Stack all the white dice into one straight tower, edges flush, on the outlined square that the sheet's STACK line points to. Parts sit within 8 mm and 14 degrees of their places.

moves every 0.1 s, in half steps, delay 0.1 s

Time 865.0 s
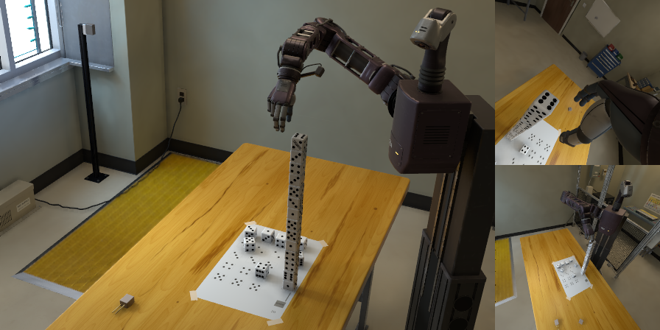C528 R522678649501600500461500408056t513505605i520574605m505574605r492534555l482533549e559641731

R475584553e512552536
R495594545e516550537
R505602544e521552537
R509604542e521550532
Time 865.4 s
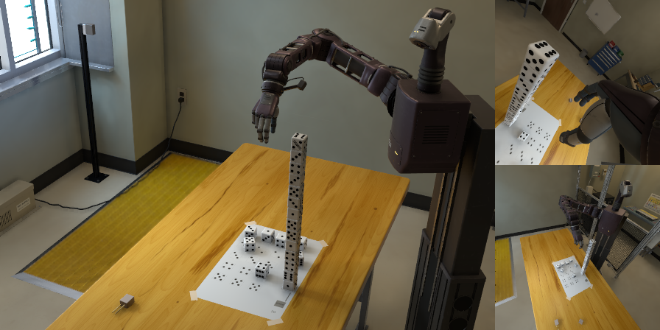C528 R517696661501600500461500408056t513505605i520574605m505574605r492534555l482533550e562652739

R507602541500502500500e521546528
R507602541
R507602541
R507602541
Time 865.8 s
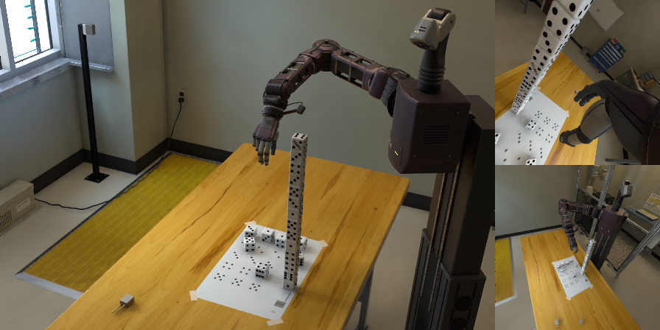C528 R518719671501600499460500408056t513505605i520574605m505574605r492534555l482533550e566662744

R507600541
R506602542e513538510
R506602542e509534505
R506602542
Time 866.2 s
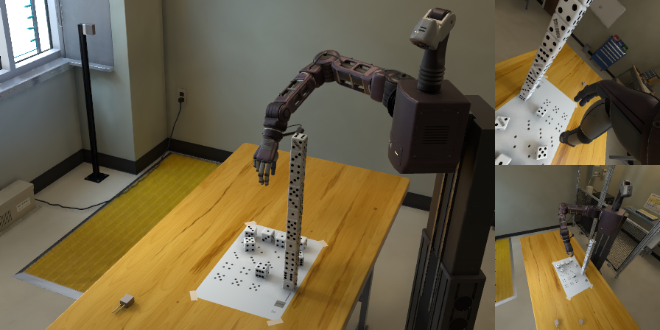C528 R519742680501600499460500408056t513505605i520574605m505574605r492534555l482533550e568671745

R507602541
R507602541
R506602542501502503500
R506602542
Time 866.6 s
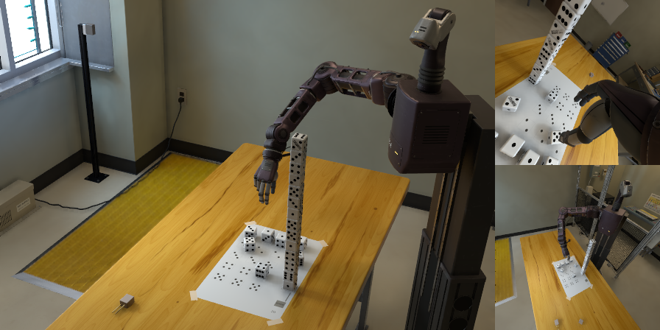C528 R520765690501600499460500408056t513505605i520574605m505574605r492534555l482533550e570684744

R508602543
R506602542
R505598540
R507582529e507562467
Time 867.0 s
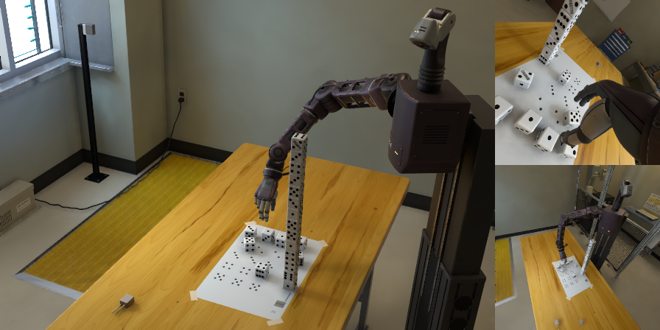C528 R521787699500600499459499409056t513505605i520574605m505574605r492534555l482533550e573701739

R505562516e501546469
R502534505
R502510501
hold
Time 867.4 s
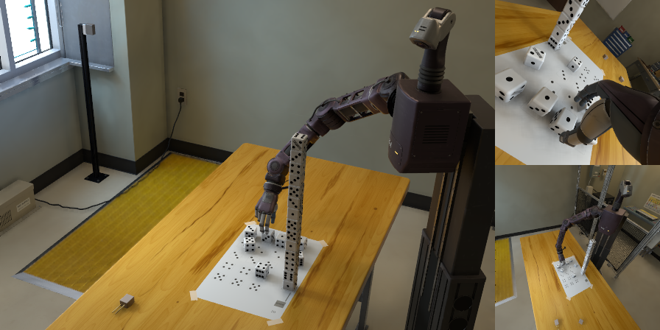C528 R522799703500600499459499409056t513505605i520574605m505574605r492534555l482533550e573707735

hold
R497518498t500505500i500495500m500495500
R495536497
R497534496i500495500m500495500
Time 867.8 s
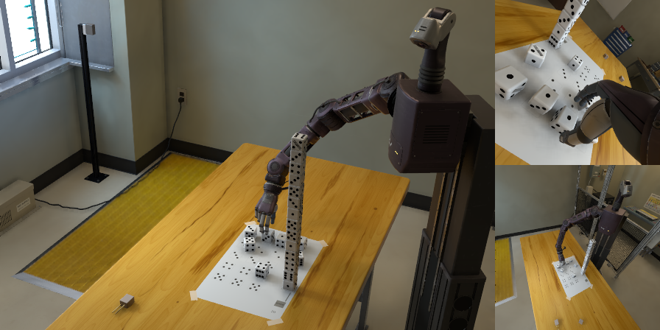C528 R522802703500600499459499409052t513507605i520571605m505571605r492534555l482533550e573711732

R501524498t500504500i500495500m500495500
Rt500504500i500495500m500495500
Rt500504500i500495500m500495500
R501498498t500504500i500495500m500495500
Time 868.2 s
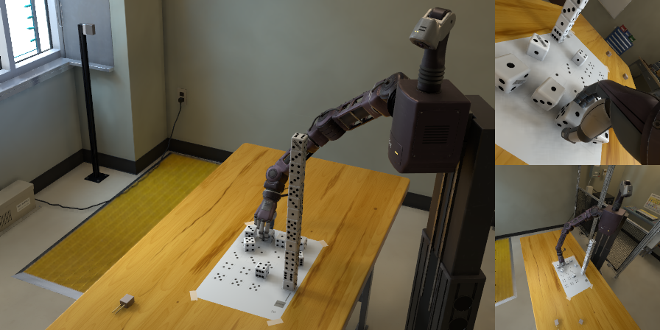C528 R521806703500600499459499409041t513512605i520565605m505565605r492534555l482533550e573713729

Rt500504500i500495500m500495500
Rt500504500i500495500m500495500
Rt500502500i500499500m500499500
Rt500509499i499497499m500498499r500500499l500500499
Rt501515497i499495498m500495498r500500497l500500498
R501496498t501516497i499493499m500493498l501500498
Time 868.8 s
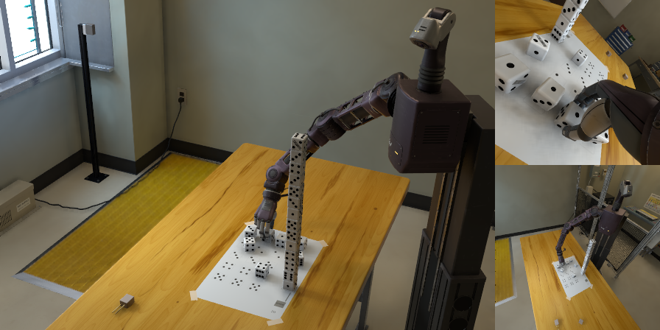C528 R521806703500600500459500409034t513515605i520561605m505561605r492534555l482533549e573713729

R499474497t501516497i499491499m500492498l501501498
R499446497r500500498l501501498
R501418494r500500498
R501398487r500500498l500500498e494414556
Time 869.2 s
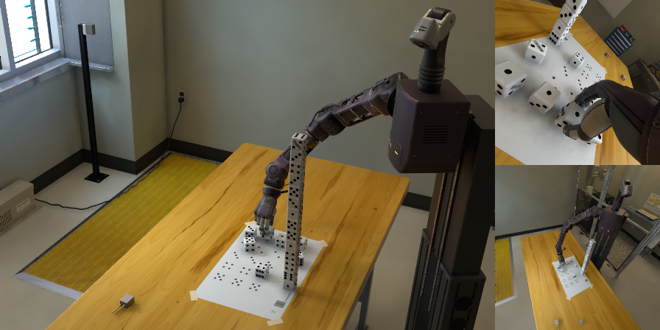C528 R521798703500600500459500409032t513516605i520561606m506561605r492534552l483534546e573705737

R501394473
R498396462r500500498l500500498
R496396454
R496398454
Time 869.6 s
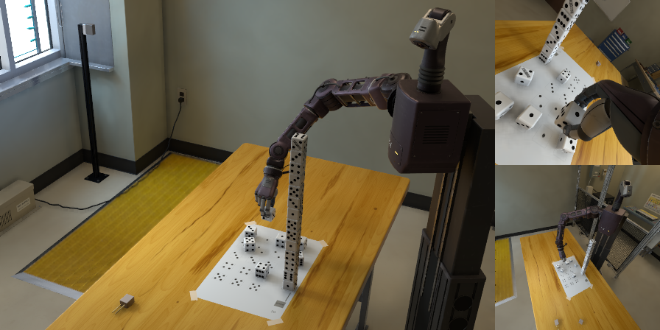C528 R521776697499600500459500409032t513516605i520561606m506561605r492534549l482534544e571687745

R496396454r500501498l500501499
R496396454e492440507
R498398455501500498500
R498398455
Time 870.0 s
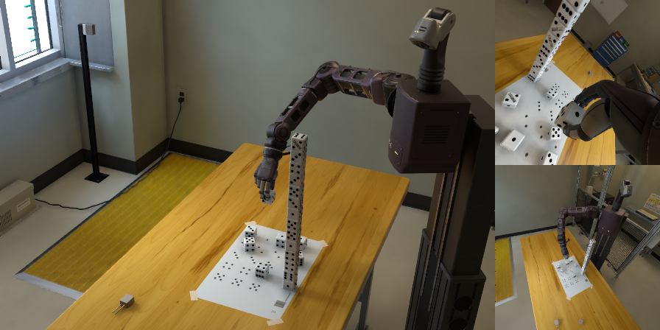C528 R519753688499600500459500409032t513516605i520561606m506561605r492535547l482535543e570674746

R496398454
R496396454i500492498r499501499
R498398455
R498400455e485456487
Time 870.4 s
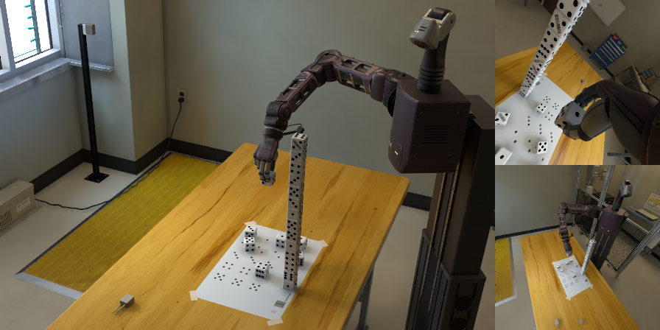C528 R518731678500600500459500409032t513515605i520560606m506561605r491536547l482535543e569666746

R496398454e482450483
R497396452498498499500
R498398455
R498398455
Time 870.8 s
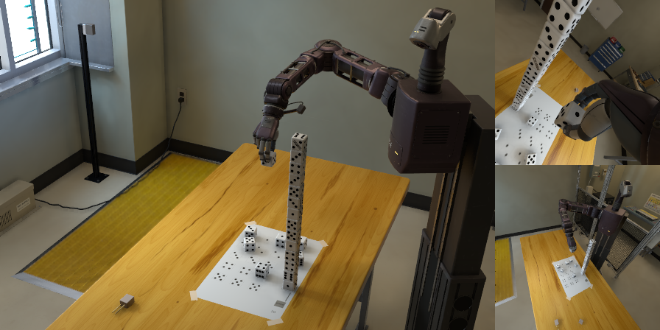C528 R517709669500600500460500408032t513515605i520560605m506561605r491536547l482535543e565656742

R496398454
R496398454e483448470
R501400453e484442463
R510402450
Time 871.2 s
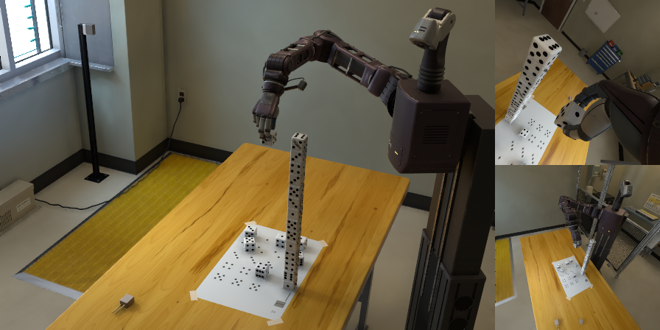C528 R516687660500600500460500408032t513515605i520560605m506561605r491536547l482535543e561644735

R527414444
R549432438
R572458437
R585486442t502516496e506462481
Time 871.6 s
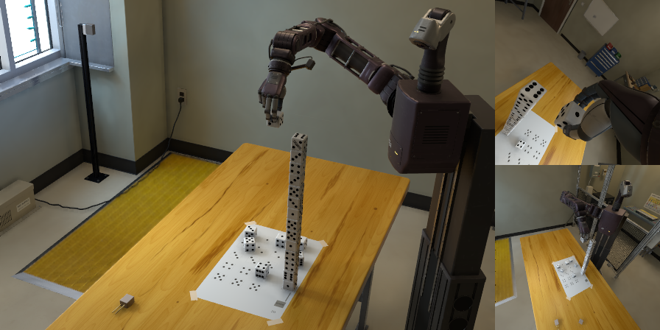C528 R524670647500600500460500408032t513515605i520560605m506561605r491536547l482535543e559635728

R570510457500498500500
R546522471
R522518485
hold
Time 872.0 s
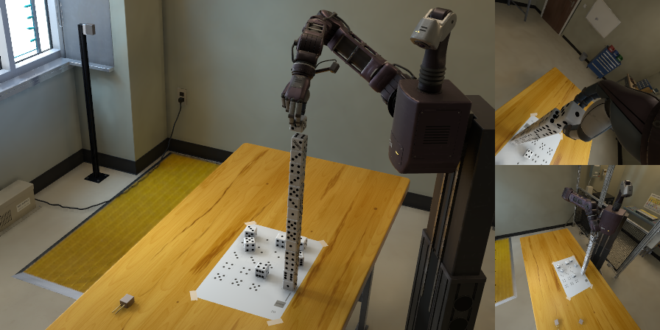C528 R536672639500600500461500408032t513516604i520561605m506561605r491536547l482535543e559631726

hold
hold
R504508497
R504516497497500501500
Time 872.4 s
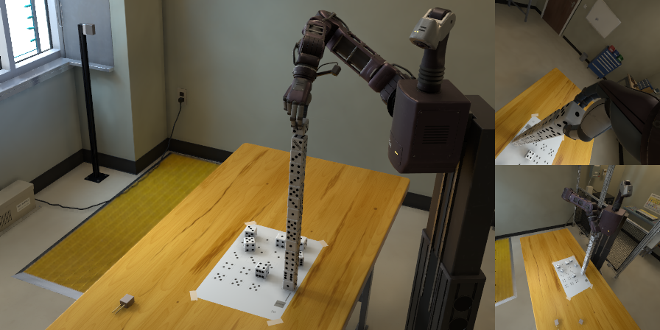C528 R536673639500600500461500408032t513516604i520561605m506561605r491536547l482535543e559632726

R501514498
R501508498
hold
hold
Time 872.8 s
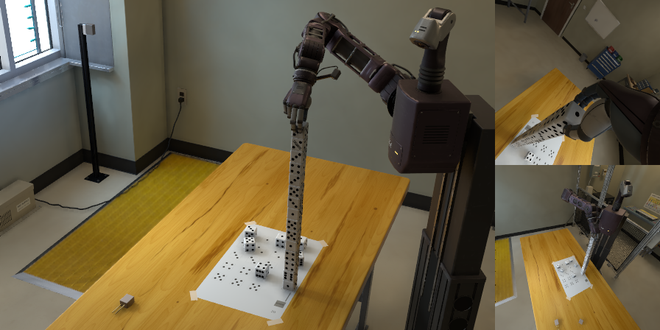C528 R536675639500600498461498408032t513516604i520561605m506561605r491536547l482535543e559633727

Rt502512498i499494499m499494498
Rt500504500i500498500m500498500
Rt500499500i500501500m500501500
Rt500497500i500503500m500503500
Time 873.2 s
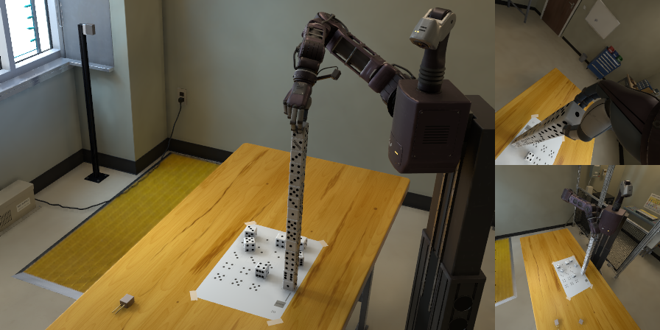C528 R537675639500600499461499408034t513514605i520561606m506561605r491536547l482535543e559633727

Rt500496500i500505500m500505500
Rt500488500i500513500m500513500r500499503l500499501
Rt499492500i500511500m500510500l500498505
Ri500506500r500499506l500499504
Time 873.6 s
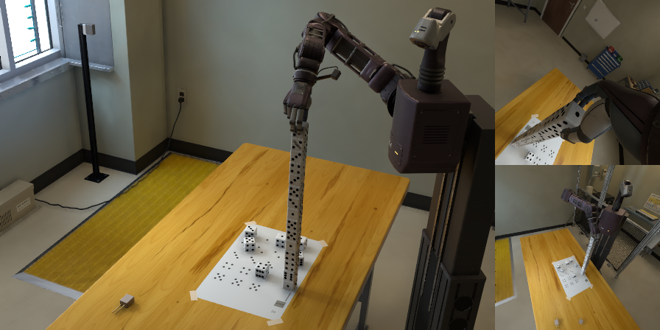C528 R537675639500600499461499408055t513505605i520573606m506572606r491535549l482534545e559633727

hold
Rl500500501
Rr500500502l500500501
hold
R501494498l501500501
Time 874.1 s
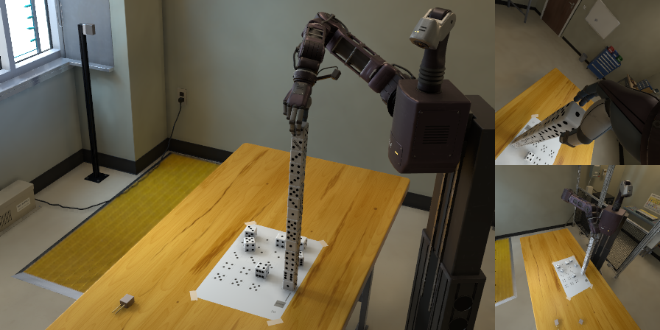C528 R537675639500600499461499408057t512504604i520574606m506574605r491534554l481534548e559633727

R501474498r500500501l501500501
R495456502
R468458521502500501500l500500501
R441474540r500499501e506512515
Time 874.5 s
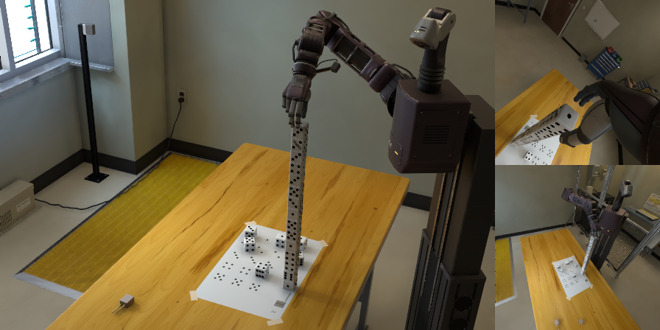C528 R533668641499600499461499408057t512504604i520574606m506574605r491534555l482533549e560632727

R437518543e499528518
R445562536e492542518
R466590520l501499500e489546515
R484602507e490544513
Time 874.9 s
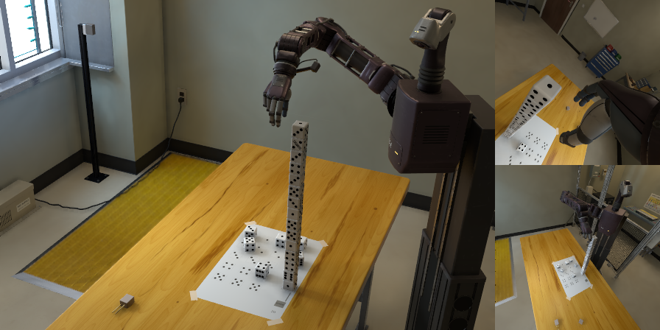C528 R522679650500600499461499408057t512504604i520574606m506574605r491533556l482533550e559640731

R495606502e490544510
R497606501e489544508
R498606503e487548502
R496606503e486546497
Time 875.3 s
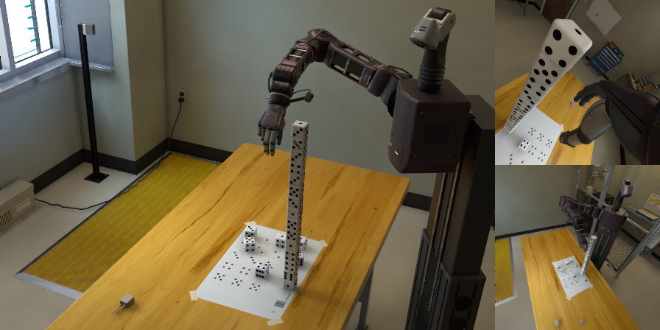C528 R520702650500600499461499408057t512504604i520574606m506574605r491533556l482533550e556650732

R497606501
R497606501502500501500
R496606503
R496606503
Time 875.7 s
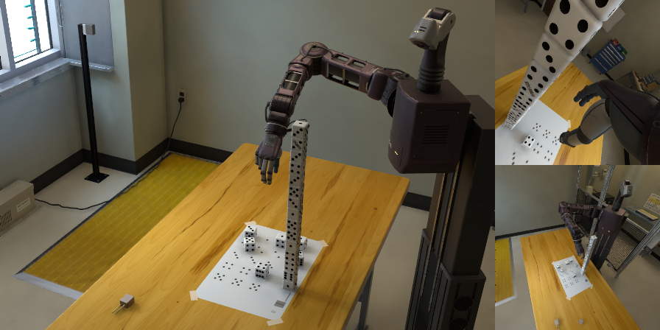C528 R519726651500600500461500408057t512504604i520574606m506574605r491533556l482533550e553661731

R496606503500500500500
R497604501e487552481
R497604501
R496606503
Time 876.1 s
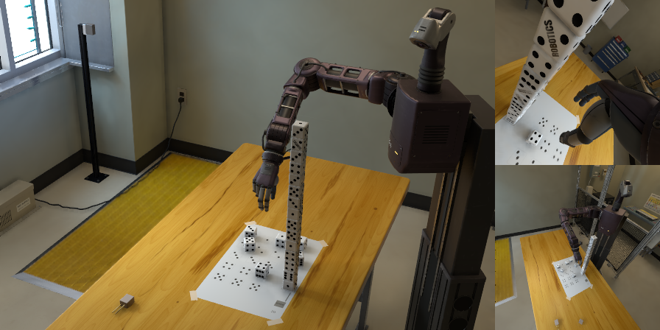C528 R518749652500600500461500408057t512504604i520574606m506574605r491533556l482533550e550673727

R496606503
R496604503
R496604503502500501500
R495606502
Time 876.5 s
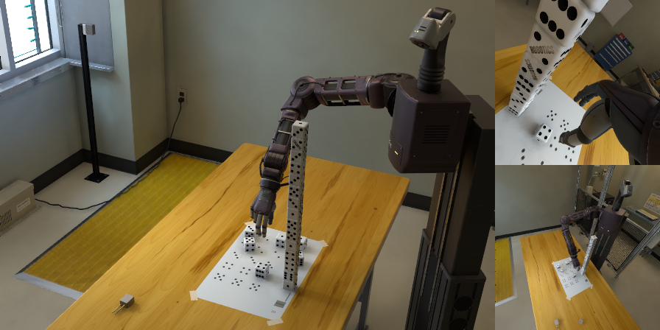C528 R517773653500600500461500408057t512504604i520574606m506574605r491533556l482533550e549687720

R495604502e495558451
R494602503e516578463
R494584503
R498564503
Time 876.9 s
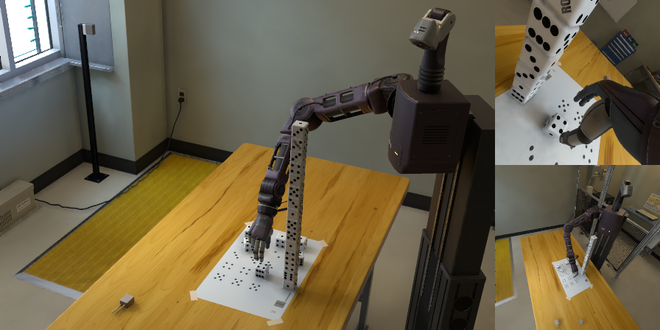C528 R516794653501600501461501408057t512504604i520574606m506574605r491533556l482533550e552703712

R500534500
R501510498
hold
hold
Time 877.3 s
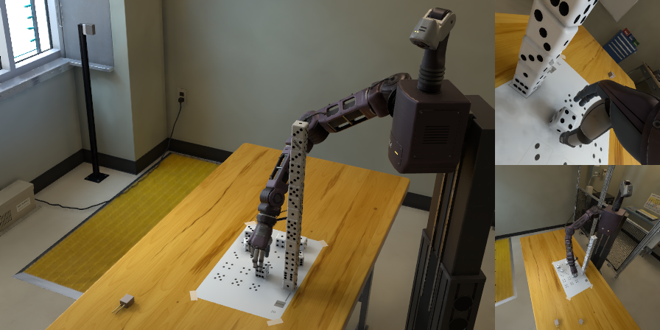C528 R516799654500600501461501408057t512504604i520574606m506574605r491533556l482533550e555708711

R498518499t500505500i499497500m500495500
R497536501
R502534501t500505500m500495500
R503522499t500505500i500497500m500495500
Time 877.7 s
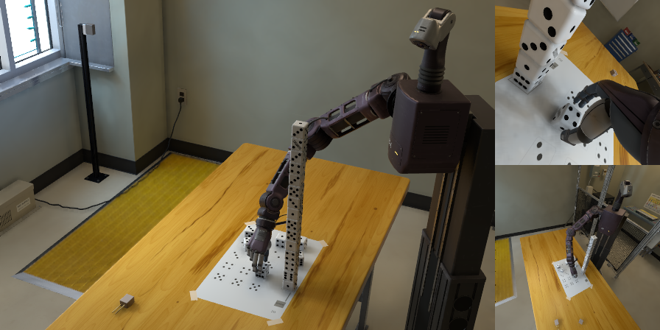C528 R515804654500600501461501408049t513509604i520571606m506569605r491533556l482533550e558715708

R501512498t500504500i500497500m500495500
R501504498t500504500i500497500m500495500
Rt500504500i500496500m500495500
Rt500504500i500495500m500495500
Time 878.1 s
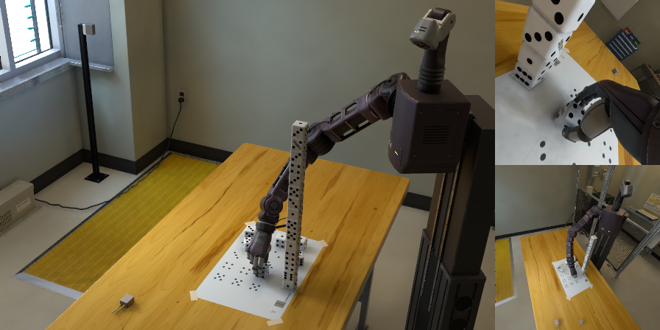C528 R515806654500600500461500408039t513513604i520567606m506563606r491533556l482533550e559717706

Rt500504500i500495500m500494500
Rt500499500i500494500m500500499
Ri500493500
Ri500493500
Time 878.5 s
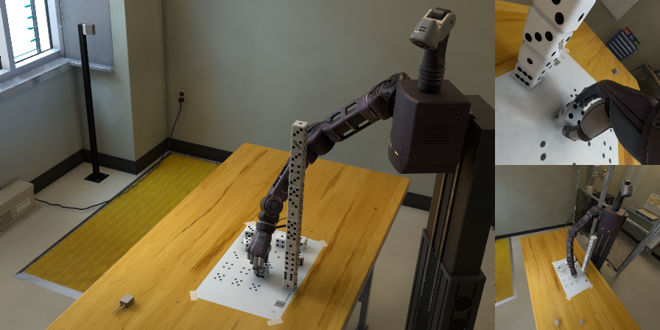C528 R515806654500600501461500408036t513513605i520561606m506562605r491533556l482533550e559716706

Rt500506499i500498499m500497500
Rt501514498i500497498m500494499r500500498l500501499
Rt502519497i499494498m499492498l500500498
Rr500500497l501500498
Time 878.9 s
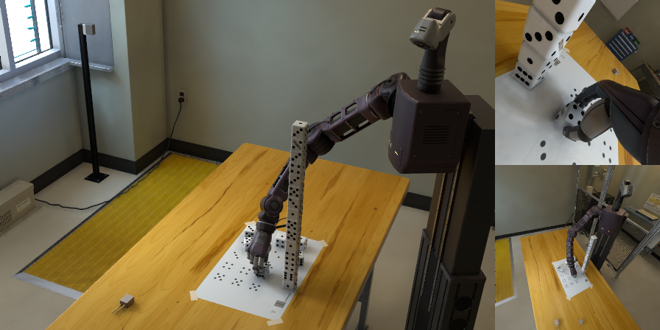C528 R515806654500600501461500408033t513515604i520560605m505561605r491533554l482533549e559716707

Ri499492498m500492498l501500498
Rt501515497i499491498m500492498r500500498l501500498
Rr500500498l500500498
R501494498
R501472498r500500498l500500498
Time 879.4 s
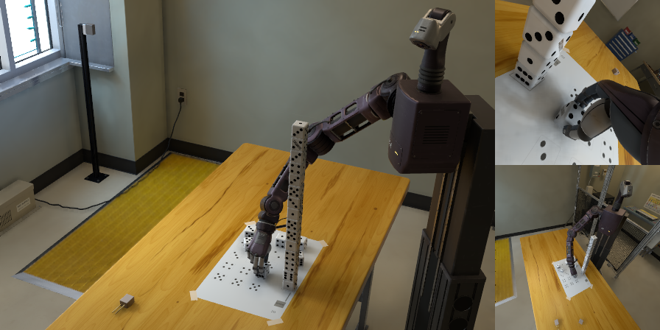C528 R515806654500600501461500408032t513515605i520560605m505560605r492533552l482533546e559716707

R501446498
R499418497r500500498l500501498e454412536
R502398497
R505392498e470404541
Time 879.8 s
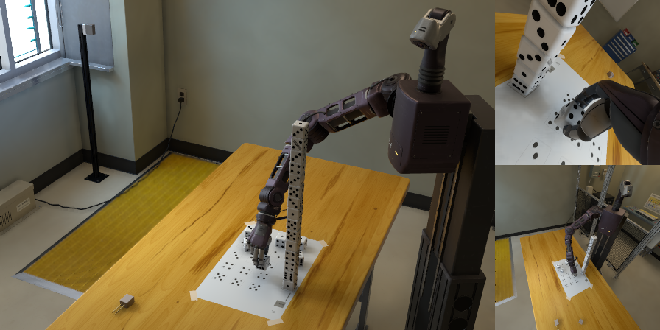C528 R515793654499600501461500408032t513515605i520560605m505560605r492533549l482534544e550699713

R505390498r500501499l500501499e494430547
R504388497e503434548
R504386497e502436538
R503386495498498499500e504434534
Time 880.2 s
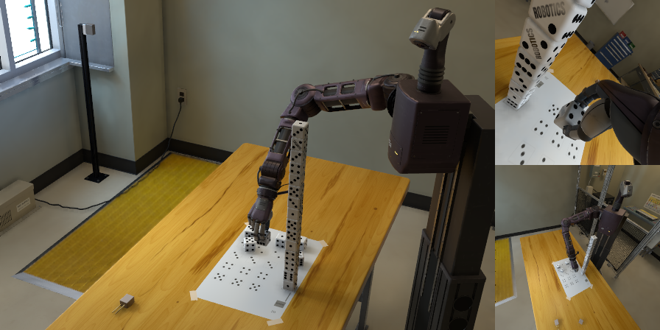C528 R515769654499600501461500408032t513515605i520560605m505560605r492534548l482535543e550684723

R503388495r500501499e505436528
R502390497e507436525
R502388497
R502388497
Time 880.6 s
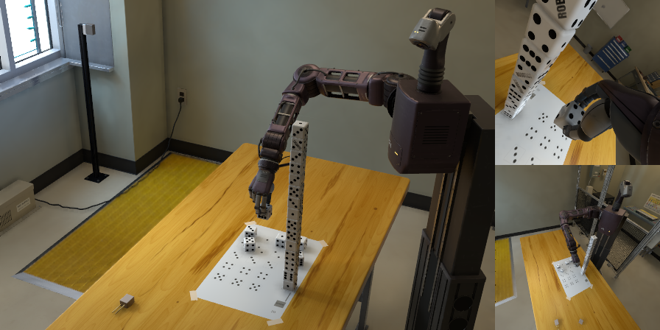C528 R515745654499600500461500408032t513515605i520560605m505560605r492535547l482535543e551670729

R502388497
R502388497t500516497r500501500
R502388497e513444510
R502388497
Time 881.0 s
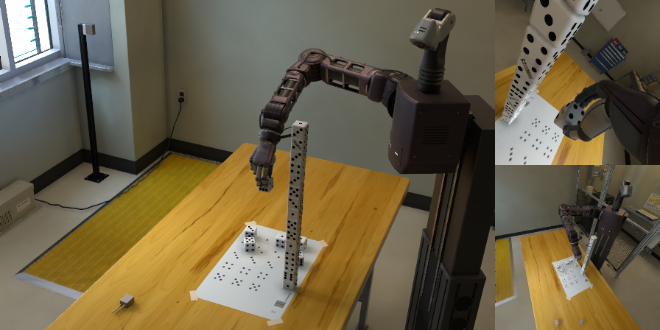C528 R515721654500600500461500408032t513515605i520560605m505560605r492535547l482535543e554658732

R501390498
R501390498
R502390497
R502390497e510452494
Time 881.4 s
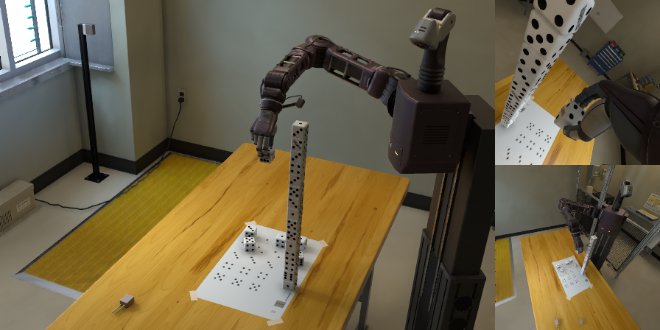C528 R515697654500600500461500408032t512515605i520560605m505560605r492535547l482535543e557649733

R502390497e509450489
R506390494e508452486
R514394487e507454483
R535408474e508454482
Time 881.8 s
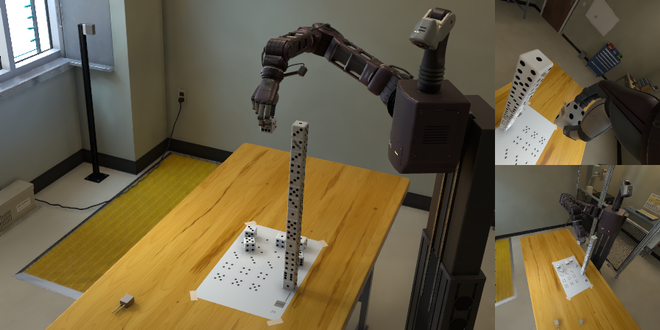C528 R516673654500600500462500408032t512515605i520560605m505560605r492535547l482535543e559638730

R557426459
R576456446
R585486442500498500500
R568510453
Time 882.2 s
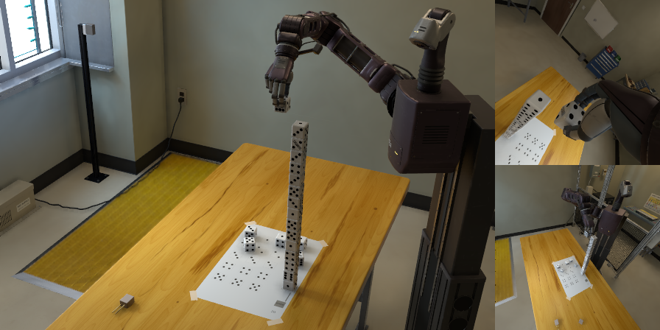C528 R529660645500600500462500408032t512515605i520560605m505560605r492535547l482535543e561630726

R543522469
R519518486e502494497
hold
hold
